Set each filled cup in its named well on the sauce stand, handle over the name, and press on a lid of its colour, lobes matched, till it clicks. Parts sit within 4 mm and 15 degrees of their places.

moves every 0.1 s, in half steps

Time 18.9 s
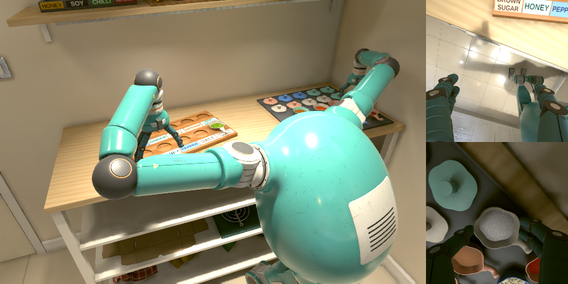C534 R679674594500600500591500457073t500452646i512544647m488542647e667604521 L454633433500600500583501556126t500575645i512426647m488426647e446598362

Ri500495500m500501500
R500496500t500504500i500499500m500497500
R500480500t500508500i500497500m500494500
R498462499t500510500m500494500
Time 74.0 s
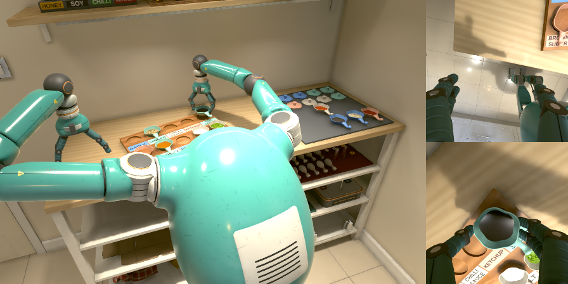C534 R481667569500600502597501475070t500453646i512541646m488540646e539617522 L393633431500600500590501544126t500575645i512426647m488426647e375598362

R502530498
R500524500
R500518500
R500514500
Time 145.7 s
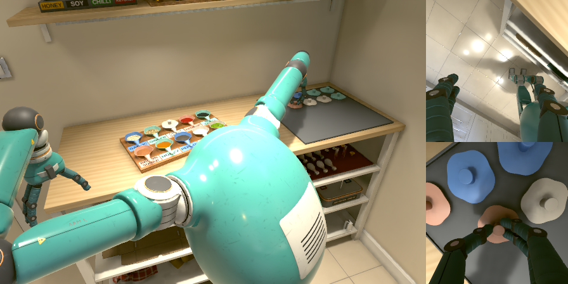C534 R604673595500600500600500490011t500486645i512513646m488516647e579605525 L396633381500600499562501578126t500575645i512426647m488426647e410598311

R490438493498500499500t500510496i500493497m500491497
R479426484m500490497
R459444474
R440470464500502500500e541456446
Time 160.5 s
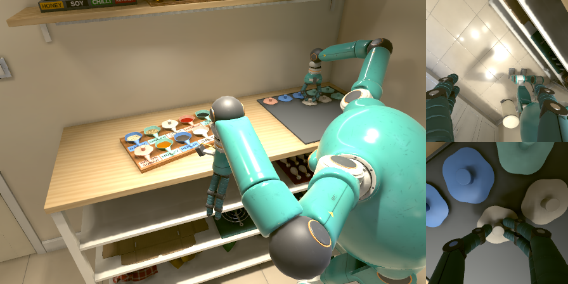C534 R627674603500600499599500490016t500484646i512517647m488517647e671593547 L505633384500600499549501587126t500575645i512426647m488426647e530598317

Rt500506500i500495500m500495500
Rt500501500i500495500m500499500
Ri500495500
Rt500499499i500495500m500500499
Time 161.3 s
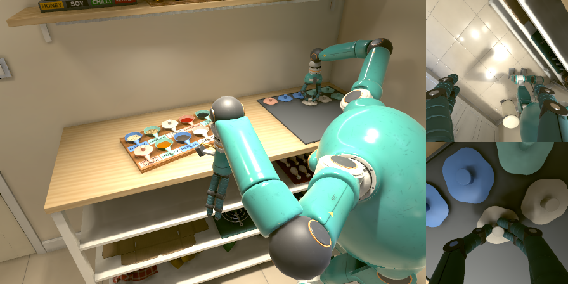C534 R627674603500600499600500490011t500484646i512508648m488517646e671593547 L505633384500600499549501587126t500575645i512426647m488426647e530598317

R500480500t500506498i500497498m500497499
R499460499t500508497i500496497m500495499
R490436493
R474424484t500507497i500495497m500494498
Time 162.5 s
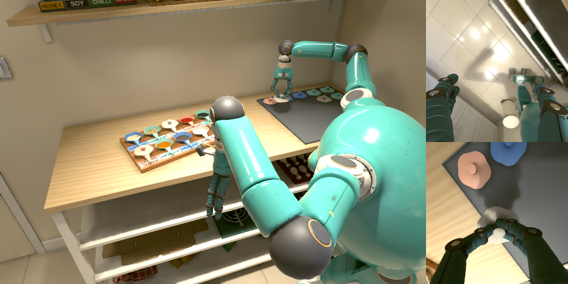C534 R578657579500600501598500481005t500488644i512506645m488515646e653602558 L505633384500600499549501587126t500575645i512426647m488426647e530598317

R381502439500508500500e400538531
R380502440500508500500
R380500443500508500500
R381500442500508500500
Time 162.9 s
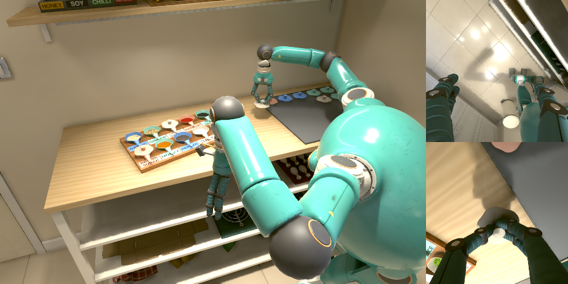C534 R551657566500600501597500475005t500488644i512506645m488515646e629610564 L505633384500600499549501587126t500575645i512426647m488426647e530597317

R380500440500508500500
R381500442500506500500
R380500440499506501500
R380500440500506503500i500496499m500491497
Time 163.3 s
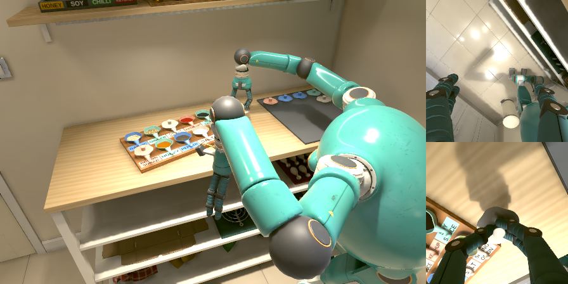C534 R525657553500600500595500470005t500488644i512506645m488515646e602615559 L505633384500600499549501587126t500575645i512426647m488426647e530597317

R383502443501506501500
R388500446501506501500t500510496i500495498m500489496
R402502449t500511495i500493497
R420504460501502501500t500512495m500488495
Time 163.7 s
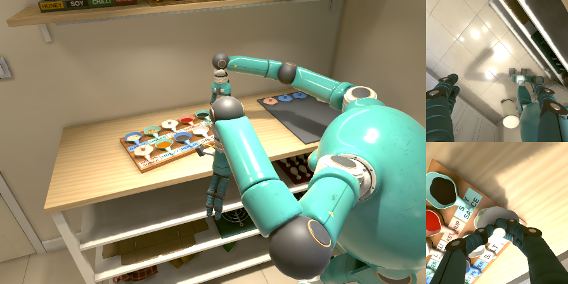C534 R505657542500600500594500467005t500489644i512505645m488515646e578615546 L505633384500600499549501587126t500575645i512426647m488426647e530597317

R445510475501502501500m500487495
R469514485t500507497i500497499m500491497
R487510495
R497504500
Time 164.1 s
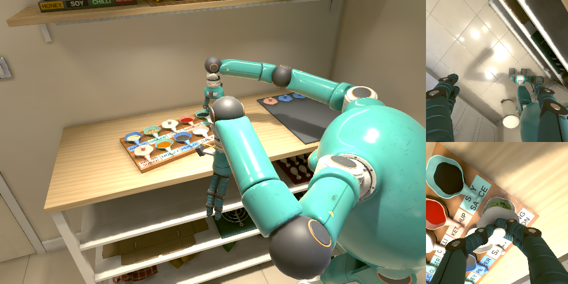C534 R497659538500600501594501466004t500489644i512505646m488515646e571615539 L505633384500600499549501587126t500575645i512426647m488426647e530597317

hold
hold
hold
R504508507497500500500
R507514513494496497500
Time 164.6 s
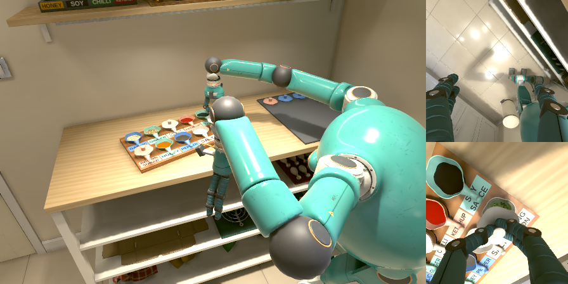C534 R497660539500600500594501466004t500489644i512505646m488515646e571615539 L505633384500600499549501587126t500575645i512426647m488426647e530597317

R505520514494494494500
R503524511496494496500
R504524507497496497500
R503520503
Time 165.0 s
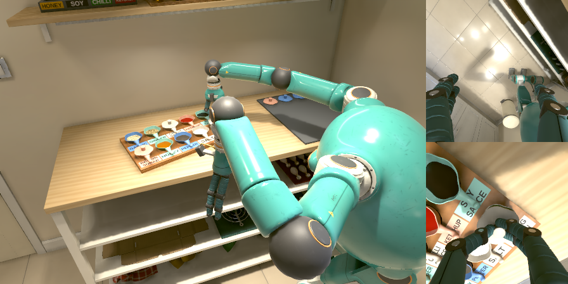C534 R498664541503600497595496470004t500489644i512505646m488515646e571617539 L505633384500600499549501587126t500575645i512426647m488426647e530597317

R501516501m500490496
R500514500
R500512500
R500512500
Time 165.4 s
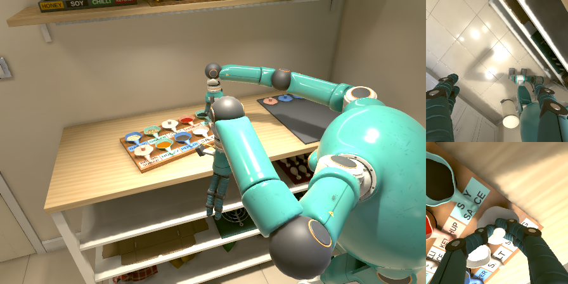C534 R498668541503600497595496470004t500489644i512505646m488515646e571619539 L505633384500600499549501587126t500575645i512426647m488426647e530597317

R500512500
R500516500t500508497i500496499m500489496
R499520501t500510496i500495498m500488495
R500522500t500511495i500494498m500487495
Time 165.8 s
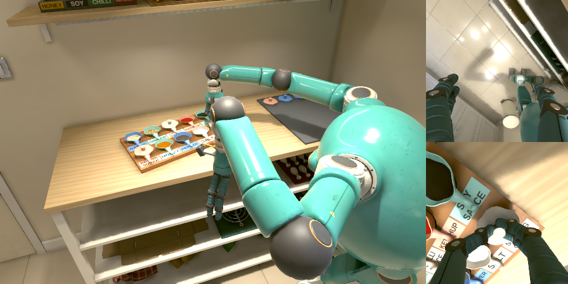C534 R498668541503600497595497470004t500489644i512505646m488515645e571619539 L505633384500600499549501587126t500575645i512426647m488426647e530597317

R500522500
Rt500512495i500491496m500490497
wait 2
R500516500t500506498i500496499m500494499
R500512500t500499500i500501500m500499500
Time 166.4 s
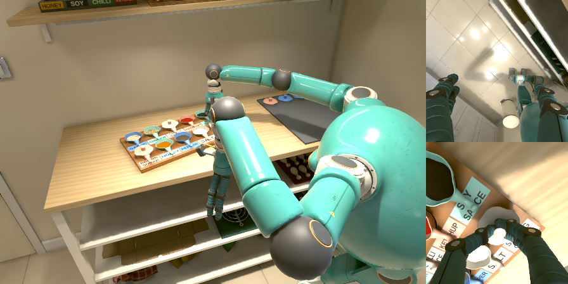C534 R498668541502600497595497470003t500489643i512504645m488515646e571620539 L505633384500600499549501587126t500575645i512426647m488426647e530597317

R500508500t500498500i500502500m500501500
R500504500t500497500i500504500m500502499
R500498500t500495501i500505501m500504500
R500494500t500492501i500512501m500506500
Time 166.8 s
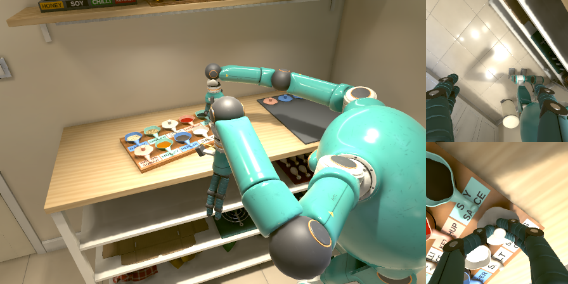C534 R498668542503600497595496470010t500486643i512508645m488519646e571619539 L505633384500600499549501587126t500575645i512426647m488426647e530598317

R500494500t500490502i500516501m500507501
Rt500493502i500512501
R500498500t500497501i500506501m500501501
Rm500497501
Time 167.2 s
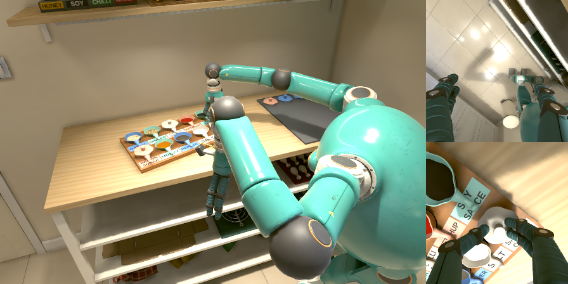C534 R498667542503600497595496470027t500478645i512521646m488524647e571619539 L505633384500600499549501587126t500575645i512426647m488426647e530597317

R500496500t500494500i500506500m500502500
R500480500t500491500i500508500m500506500
R506464503t500492500i500508500
R529460516
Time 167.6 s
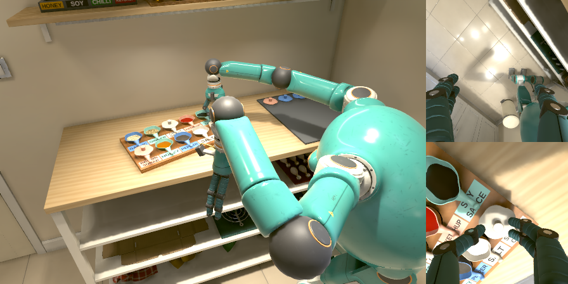C534 R499662542503600497595496470040t500470645i512528646m488528647e571617539 L505633384500600499549501587126t500575645i512426647m488426647e530597317

R560466534
R589480553501502499500
R607494564
R614500565501502499500
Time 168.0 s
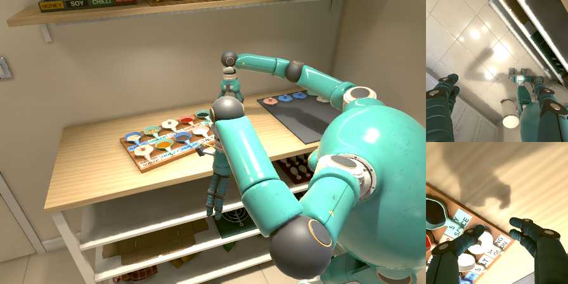C534 R519658554503600498595497469042t500470645i512529647m488529647e588616553 L505633384500600499549500587126t500575645i512426647m488426647e530597317

R616502567
R616502567501500499500e615486543
R616500567503502500500
R616500567503502500500
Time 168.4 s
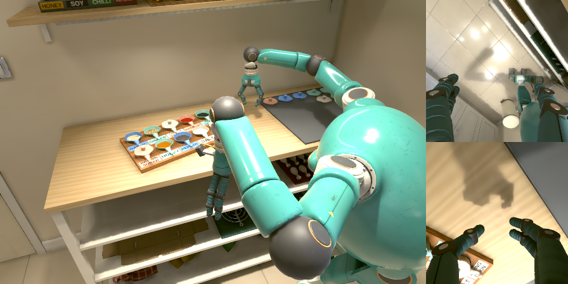C534 R544658569503600500595498468042t500470645i512529647m488529647e614613563 L505633384500600500549500587126t500575645i512426647m488426647e530598317

R616500567503502497500
R614500568504502499500
R613500567503502500500
R613500567503502500500
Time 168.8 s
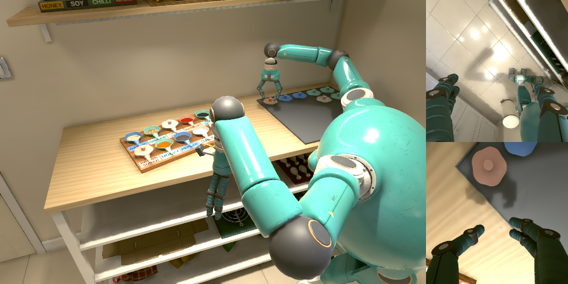C534 R570659584503600502594498466042t500470645i512529647m488529647e638609563 L505633384500600500549500587126t500575645i512426647m488426647e530598317

R614500568503502500500
R614500568504502499500
R614500568504504499500
R614500568503504500500
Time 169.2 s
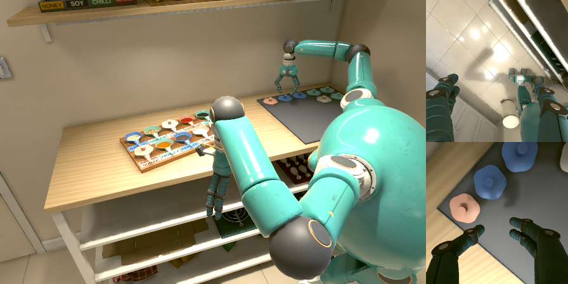C534 R595659599504600505593498464042t500470645i512529647m488529647e655602557 L505633384500600500549500587126t500575645i512426647m488426647e530598317

R614500568503502500500
R614500568506502500500
R614500568
R614500568504502499500e524492485
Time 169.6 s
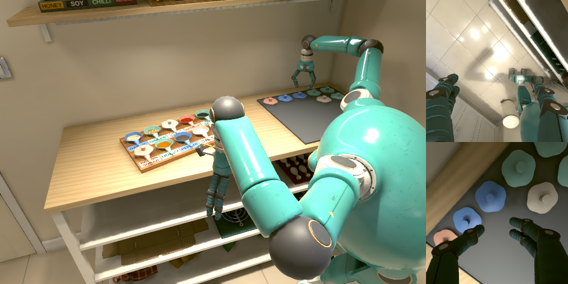C534 R620659614504600507593499463042t500470645i512529647m488529647e665596551 L505633384500600500549500587126t500575645i512426647m488426647e530598317

R613500567504502499500
R614500568504502499500
R616502570504502499500
R611502568
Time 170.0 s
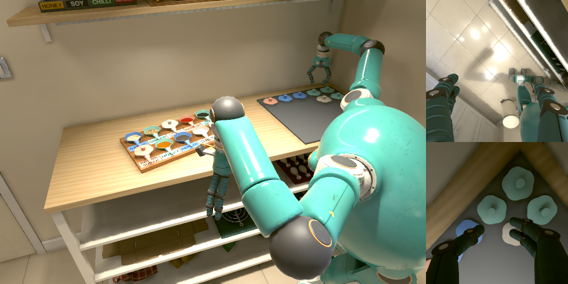C534 R645659628504600509592499462042t500470645i512529647m488529647e666596551 L505633384500600499549500587126t500575645i512426647m488426647e530597317

R606504562503500500500
R591514555504500499500
R568526543504502499500
R540532525
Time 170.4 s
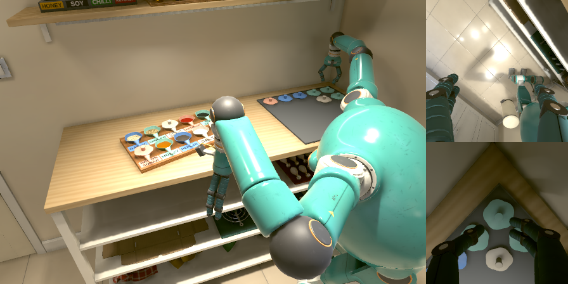C534 R663663639504599510592500461042t500470645i512529647m488529647e658604557 L505633384500600499549501587126t500575645i512426647m488426647e530597317

R518528513
R506516506503500500500
R501506501
hold
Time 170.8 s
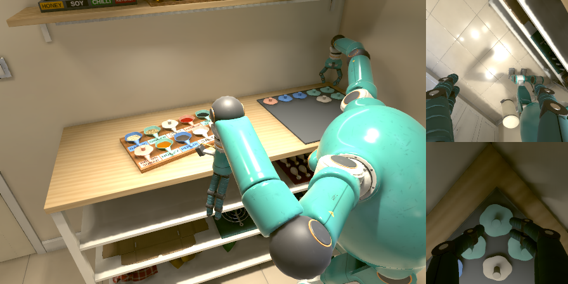C534 R664666639504599511592501461042t500470645i512529647m488529647e657607558 L505633384500600499549501587126t500575645i512426647m488426647e530597317

hold
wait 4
R497500500
hold
hold
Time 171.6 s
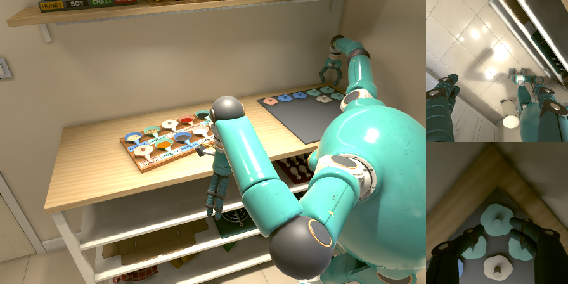C534 R663666640504599511592501461042t500470645i512529647m488529647e657607558 L505633384500600499549501587126t500575645i512426647m488426647e530597317

hold
R500508500500500497500t500505500i500495500m500495500
R499518501
R499526501m500495500
R499530501t500504500i500495500m500495500
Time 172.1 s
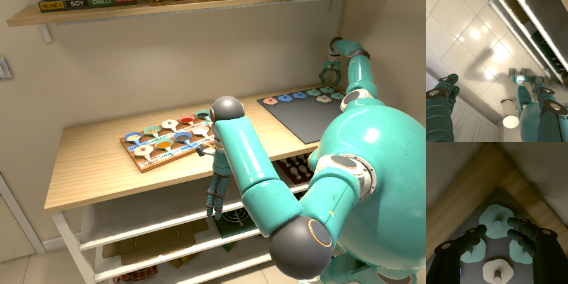C534 R663670640505599511592500461034t500474645i512525646m488525647e657607558 L505633384500600499549501587126t500575645i512426647m488426647e530597317

R500528500t500504500i500495500m500495500
R500520500t500504500i500495500m500495500
R500510500t500504500i500495500m500495500
Rt500504500i500495500m500495500
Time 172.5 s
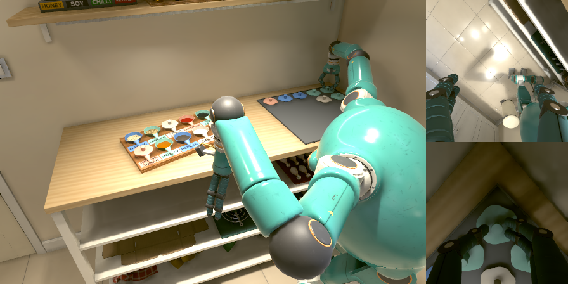C534 R663674640505599511592500461024t500478645i512520646m488519647e657608559 L505633384500600499549501587126t500575645i512426647m488426647e530597317

Rt500504500i500495500m500495500
Rt500504500i500495500m500495500
Rt500504500i500495500m500495500
Rt500504500i500495500m500495500
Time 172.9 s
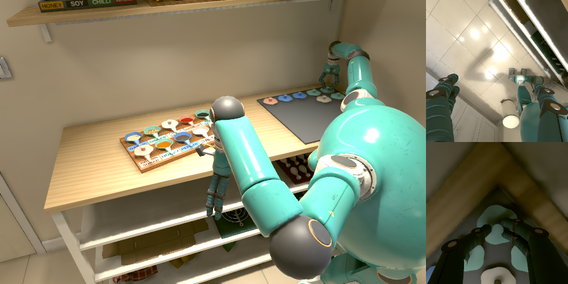C534 R663674640505599511592500461015t500483645i512514647m488514647e657608559 L505633384500600499549501587126t500575645i512426647m488426647e530597317

Rt500499500i500495500m500499500
Rt500503499i500498499m500497499
Rt500509496i500494497m500493497
Rt500516493i500491495m500489495
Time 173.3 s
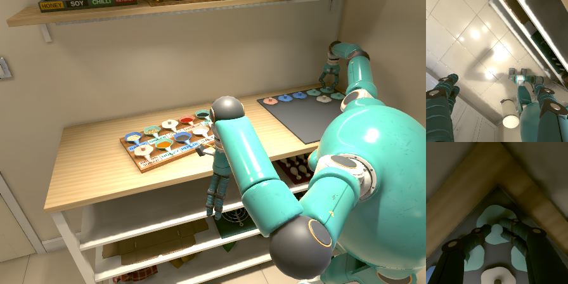C534 R663674640505599511592500461013t500483645i512513647m488513647e657608559 L505633384500600499549501587126t500575645i512426647m488426647e530597317

R500498500m500489495
R500482500t500514494i500490496
R499462499
R493438493500498500500t500513495
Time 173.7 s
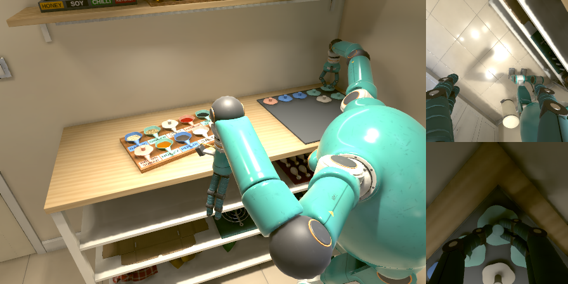C534 R663670640505599511592500461010t500485644i512512646m488511646e657607558 L505633384500600499549501587126t500575645i512426647m488426647e530597317

R483426485
R463444469
R445468456497500500500
R432482446e539466468
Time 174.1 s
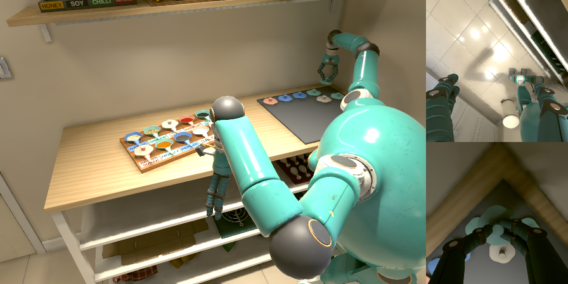C534 R655658634505599511592499462010t500485644i512512646m488511646e664598553 L505633384500600499549501587126t500575645i512426647m488426647e530597317

R417492436497498500500e536472468
R403500424e529476472
R399502420496498501500
R396502419
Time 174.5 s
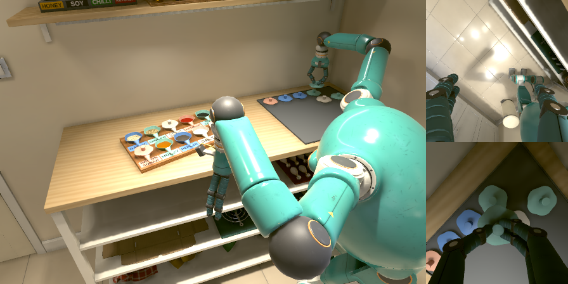C534 R636657619505599510593499463009t500485644i512512646m488511646e670593547 L505633384500600499549501587126t500575645i512426647m488426647e530598317

R397502421496496501500
R397502421496496501500
R397502421496496501500
R399502420
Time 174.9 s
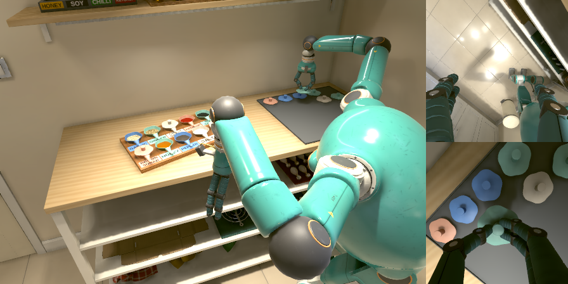C534 R613657601504599509594499465009t500485644i512512646m488511646e668592548 L505633384500600499549501587126t500575645i512426647m488426647e530598317

R397502421496498501500
R399502422496498501500
R399502422496496501500
R399502422
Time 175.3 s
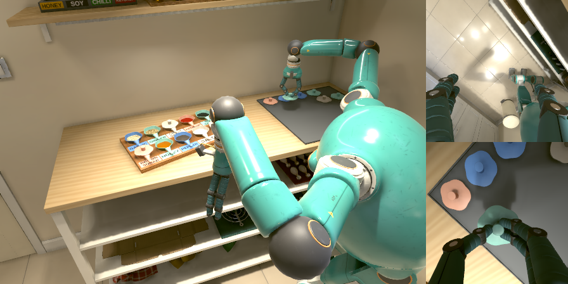C534 R591657584503600508594499467009t500485644i512512646m488511646e660598554 L505633384500600499549501587126t500575645i512426647m488426647e530598317

R397502421497496500500
R399502422497496500500e416542536
R399502422496496501500e406534529
R397498421
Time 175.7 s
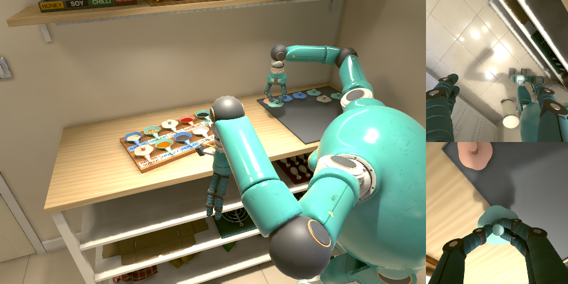C534 R569657567503600506595499470009t500485644i512512646m488511646e642607562 L505633384500600499549501587126t500575645i512426647m488426647e530598317

R399502422497498500500
R399502422497496500500
R399502422
R400500424499498501500
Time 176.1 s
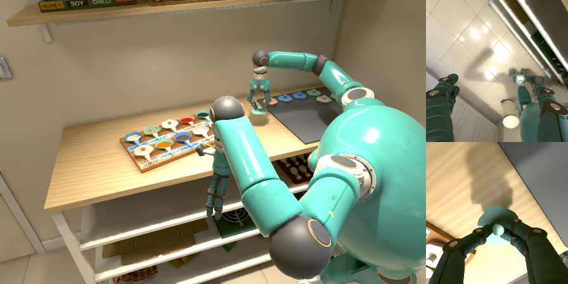C534 R546657550502600505596499472009t500485644i512512646m488511646e617614563 L505633384500600499549501587126t500575645i512426647m488426647e530597317

R399500422497496503500e388502472
R396502422e392486462
R396500422499498501500e395492453
R399500422499498501500e398498445
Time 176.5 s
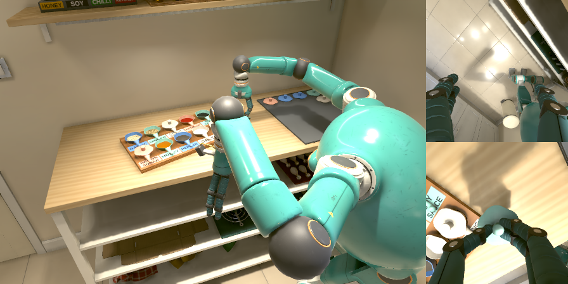C534 R524657532502600503596499474009t500485644i512512646m488511646e593614555 L505633384500600499549501587126t500575645i512426647m488426647e530598317

R399502422499496501500
R397500424497498503500
R400500424497498503500
R407500428
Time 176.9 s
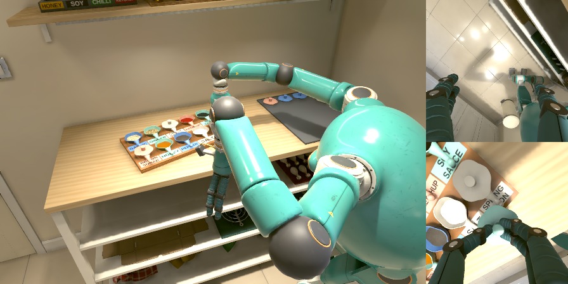C534 R502658515501600501597499476009t500485644i512512646m488511646e571614539 L505633384500600499549501587126t500575645i512426647m488426647e530598317

R420500438
R438500452500498503500
R456498468
R469498479
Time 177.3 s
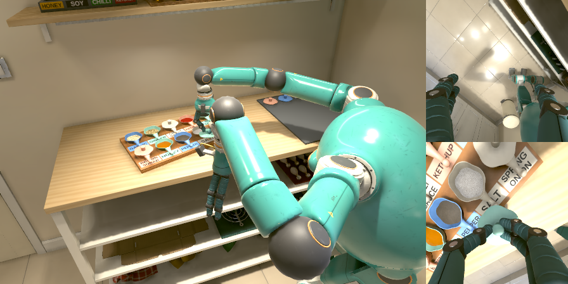C534 R488657504501600501597500477009t500485644i512512646m488511646e559612522 L505633384500600499549501587126t500575645i512426647m488426647e530598317

R486500491
hold
hold
hold
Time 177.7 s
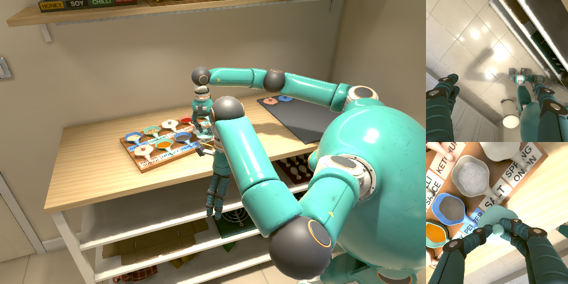C534 R486657503500600502597500477009t500485644i512512646m488511646e558612520 L505633384500600499549501587126t500575645i512426647m488426647e530598317

hold
B504503500
B512508500
B523516499
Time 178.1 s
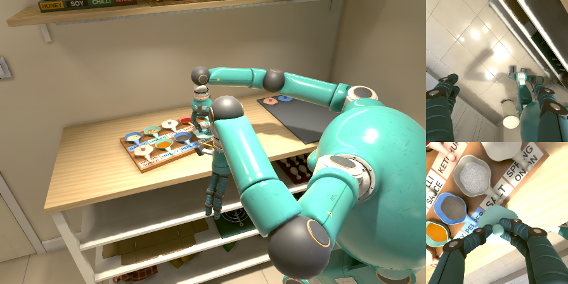C534 R484657503500600501597501477009t500485644i512512646m488511646e555612520 L504632384499600499549501587126t500575645i512426647m488426647e527598317

B533523499
B541528499
B545531499
B546532499
